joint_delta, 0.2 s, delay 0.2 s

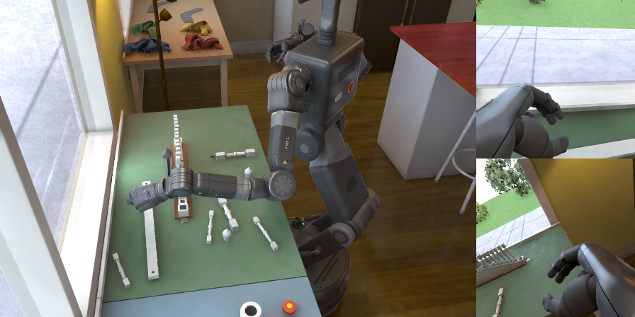R joints 0 52 16 105 111 -76 14, 370 -293 1078, -22 84 -50, 97 25 0, 24, tips 15 27 124, 24 66 125, 6 66 125, -10 40 66, -22 39 59. L joints -28 36 63 92 70 -60 20, 263 670 960, 54 -33 -77, -55 -83 -2, 24, tips 15 -27 124, 24 -67 126, 6 -66 125, -10 -40 66, -22 -39 59. Torso joints 376. Base. Camera -608 1332 1893, 48 -65 -59, -81 -59 0

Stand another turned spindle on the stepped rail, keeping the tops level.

R500500500500500500500501t501499500i500500500m500500500r500500500l500500499 L514576430424323550543499t500500500i500500500m500500500r500500500l500500500
